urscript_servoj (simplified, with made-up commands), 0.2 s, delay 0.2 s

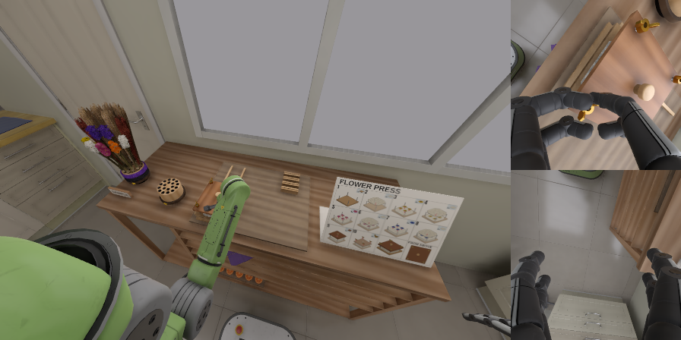R joints 66 -26 95 47 115 154 36, 236 -553 153, 0 0 -100, 98 22 0, 126, tips 18 -74 147, 18 74 147, -18 74 147, -18 -74 147. L joints -5 -31 70 75 24 -130 -98, 470 260 105, 20 37 -91, 75 54 38, 0, tips 1 -3 146, 18 -11 108, -18 -11 108, -18 11 109. Torso joints 761. Base. Camera 110 19 752, 69 18 -70, 25 -97 0
right: servoj([1.1579, -0.4572, 1.6506, 0.8154, 2.0047, 2.6870, 0.6241])
right: rq_move(0)
right: set_thumb([0.018, -0.074, 0.147])
right: set_index([0.018, 0.074, 0.147])
right: set_middle([-0.018, 0.074, 0.147])
right: set_ring([-0.018, -0.074, 0.147])
left: servoj([-0.0894, -0.5324, 1.2267, 1.3126, 0.4142, -2.2763, -1.7020])
left: rq_move(255)
left: set_thumb([0.001, -0.003, 0.146])
left: set_index([0.018, -0.011, 0.108])
left: set_middle([-0.018, -0.011, 0.108])
left: set_ring([-0.018, 0.011, 0.109])
set_torso([0.761])
set_base([0.000, 0.000, 0.0000])

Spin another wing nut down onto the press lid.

right: servoj([1.1576, -0.4558, 1.6497, 0.8146, 2.0046, 2.6867, 0.6246])
left: servoj([-0.1203, -0.4522, 1.2136, 1.2344, 0.4065, -2.2736, -1.6724])
left: set_thumb([0.000, 0.003, 0.148])
left: set_middle([-0.018, -0.011, 0.109])
set_base([0.000, 0.000, -0.0001])
